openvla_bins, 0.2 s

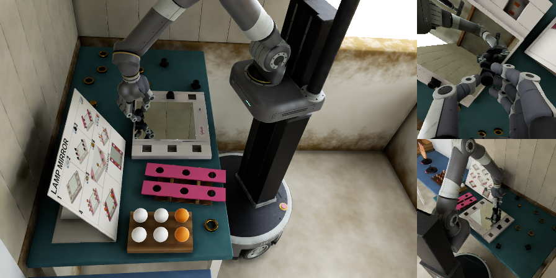R -274 -113 1426, -2 59 81, -82 45 -35, 22, tips 0 -23 176, 30 18 177, 0 23 179, -30 17 177. Base. Camera 1923, 11 -67 -73

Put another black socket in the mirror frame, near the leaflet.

139 154 103 132 138 139 13 128 127 128 128 128 128 128 129 128 128 129 128 128 128 128
